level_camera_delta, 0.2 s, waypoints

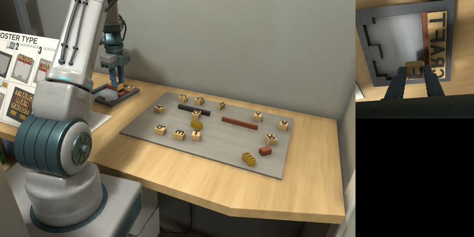R -227 440 1019, 1 100 0, 53 0 85, 29. Base. Camera 503, 1 51 86, 100 -2 0

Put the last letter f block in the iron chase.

R500521499500500500496 B500500500
